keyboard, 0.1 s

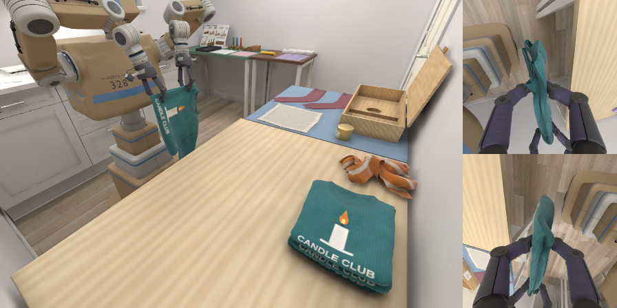R -287 303 818, 27 96 3, -85 22 47, 3, tips 0 -11 144, 0 8 144. L -201 302 943, 5 96 -27, 74 -22 -63, 3, tips 0 9 143, 0 -10 144. Base. Camera 468, -1 57 82, 100 1 0

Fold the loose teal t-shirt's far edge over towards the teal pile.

R> x3 L> x3 B 4 -1 0.0
